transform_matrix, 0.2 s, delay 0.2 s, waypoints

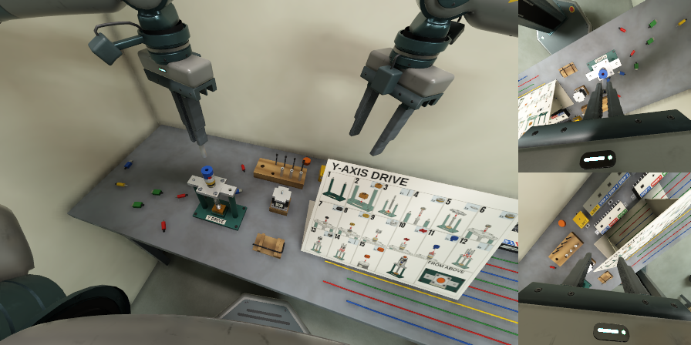R 504 -178 1107, 0 0 -100, -87 -50 0, 61. L 444 197 1117, 1 -1 -100, 45 89 0, 11. Base. Head 9 50. Camera 131 12 1397, 63 10 -77, 15 -99 0
right matrix: 0.499 -0.867 0.000 0.504 -0.867 -0.499 0.000 -0.178 0.000 0.000 -1.000 1.107; gripper: 0.061
left matrix: -0.891 0.453 0.010 0.444 0.453 0.891 -0.005 0.197 -0.011 0.000 -1.000 1.117; gripper: 0.011
base: 0.000 0.000 0.000
head: 0.151 0.872

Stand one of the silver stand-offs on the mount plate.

right matrix: 0.500 -0.866 -0.009 0.504 -0.866 -0.500 0.007 -0.179 -0.010 0.004 -1.000 1.107
left matrix: -0.754 0.656 -0.005 0.417 0.656 0.754 -0.001 0.224 0.003 -0.004 -1.000 1.046; gripper: 0.000
head: 0.151 0.870
